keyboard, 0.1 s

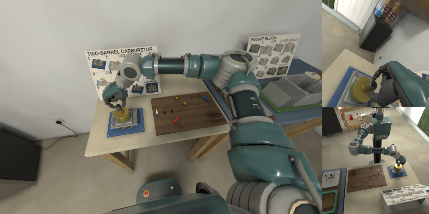R -202 395 314, -1 100 1, -100 -1 0, 16, tips 11 25 124, 20 67 125, 6 45 70, -10 42 62, -22 41 56. Base. Head -10 52. Camera 546, 0 79 61, 100 0 0

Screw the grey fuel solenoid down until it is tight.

> x10 thumb -1 2 0 index 2 -3 0
